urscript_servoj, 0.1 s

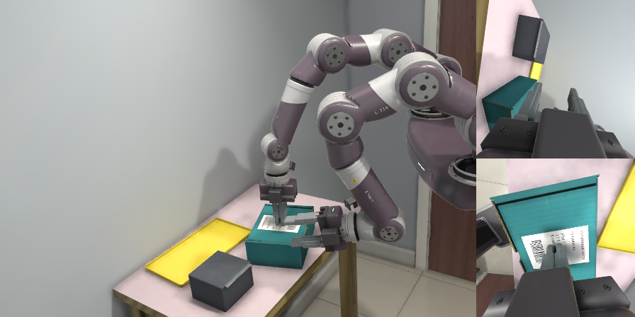R joints -17 57 16 79 0 27 -61, 495 -52 86, 1 0 -100, 98 -20 1, 5. L joints -4 55 47 107 -9 -108 86, 454 127 162, 96 -22 -18, 17 -4 98, 50. Torso joints 808. Base. Camera 410 1091 777, 15 -91 -39, -99 -11 -12
servoj([-0.3048, 0.9866, 0.2808, 1.3874, -0.0080, 0.4718, -1.0574]) # right
rq_move(240) # right
servoj([-0.0704, 0.9584, 0.8157, 1.8635, -0.1624, -1.8845, 1.4951]) # left
rq_move(119) # left
set_torso([0.808])
set_base([0.000, 0.000, 0.0000])

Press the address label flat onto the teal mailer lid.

servoj([-0.3031, 0.9972, 0.2802, 1.3796, -0.0012, 0.4729, -1.0658]) # right
rq_move(234) # right
servoj([-0.0552, 0.9596, 0.8152, 1.8593, -0.1770, -1.8851, 1.4871]) # left
set_base([0.000, 0.000, 0.0003])
